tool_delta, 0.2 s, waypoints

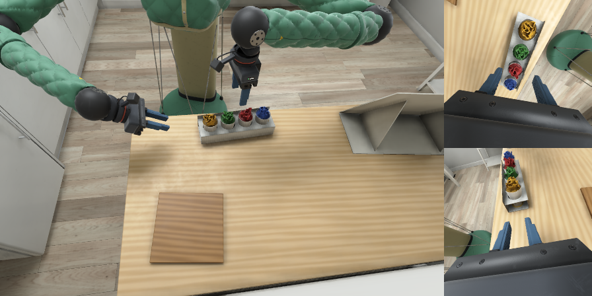R -155 621 477, 80 57 18, 22 0 -98, 30. L 80 529 529, 0 100 0, -28 0 96, 64. Camera 724, 4 85 53, 100 -5 0

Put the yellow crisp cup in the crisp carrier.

done
